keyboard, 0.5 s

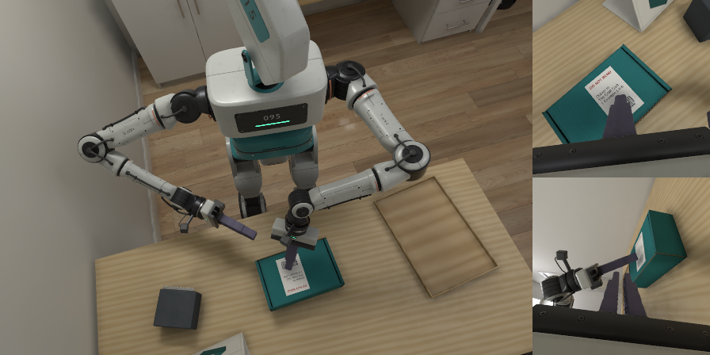R -120 1024 291, 88 11 -46, -9 99 5, 10. L -7 1075 206, -14 88 -45, -95 0 30, 0. Base. Camera 1174, -7 90 43, 100 7 0

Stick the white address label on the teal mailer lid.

L> d3 f1 w8
